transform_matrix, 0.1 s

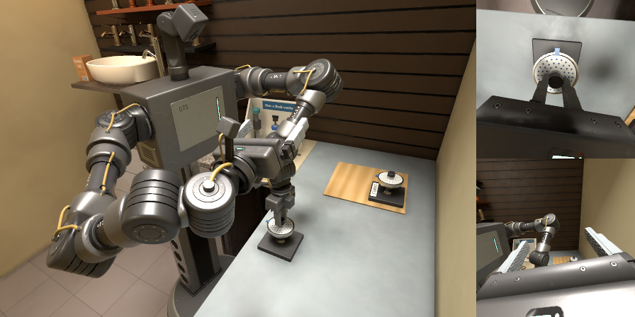R 553 -147 586, -20 97 17, 97 16 19, 110. L 415 59 120, 0 0 -100, -6 100 0, 27. Base. Camera 853 -527 803, -63 59 -50, 72 69 -9
right matrix: -0.154 0.968 -0.197 0.553 -0.203 0.164 0.965 -0.147 0.967 0.189 0.172 0.586; gripper: 0.110
left matrix: -0.998 -0.058 0.001 0.415 -0.058 0.998 0.002 0.059 -0.001 0.002 -1.000 0.120; gripper: 0.027
base: 0.000 0.000 0.000

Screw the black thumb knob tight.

left matrix: -0.998 -0.066 0.001 0.415 -0.066 0.998 0.002 0.059 -0.001 0.002 -1.000 0.121; gripper: 0.042
